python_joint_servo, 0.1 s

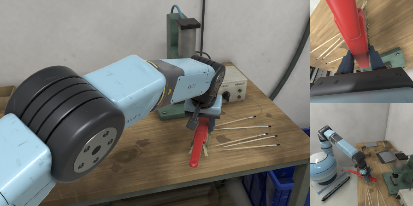R joints 107 64 23 50 -13 47 -21, 68 -960 857, 12 -37 -92, 95 31 0, 40. Camera -240 -218 1424, 46 -72 -53, -85 -53 -2
arm.servo_j([1.864, 1.115, 0.400, 0.877, -0.232, 0.828, -0.364])
arm.gripper.move(0.040)

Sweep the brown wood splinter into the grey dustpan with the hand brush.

arm.servo_j([1.877, 1.139, 0.409, 0.864, -0.231, 0.824, -0.404])
arm.gripper.move(0.030)
